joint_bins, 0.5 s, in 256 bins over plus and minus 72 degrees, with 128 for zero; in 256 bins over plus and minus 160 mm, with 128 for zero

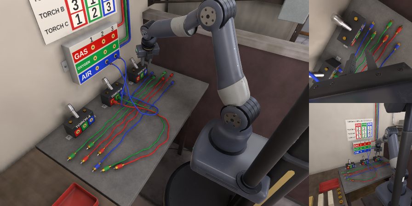R joints 14 36 76 -11 51 32, 590 -170 164, 24 -22 -94, -66 -75 0, 28. Torso joints 462. Base. Camera 88 620 748, 35 -63 -69, -86 -51 3

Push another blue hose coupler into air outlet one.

138 129 147 108 119 186 64 128 128 128 128
